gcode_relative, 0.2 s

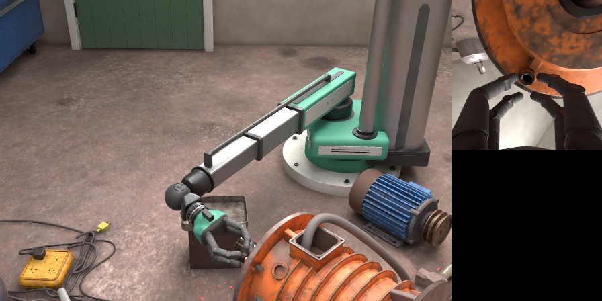R 378 912 300, -72 67 -18, -69 -67 26, 29, tips 19 -21 146, 18 24 146, -18 14 144, -18 -14 144. Camera 349 1907 1184, 6 -86 -51, -100 -6 -1

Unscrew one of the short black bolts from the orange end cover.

G91 G1 X0.0 Y0.0 Z0.0 A0.0 B0.0 C0.0 S29.8
M100 (thumb) -1.0 0.0 1.0
M100 (index) 0.0 -2.4 1.1
M100 (middle) 0.0 2.4 0.9
M100 (ring) 0.0 -1.8 0.9
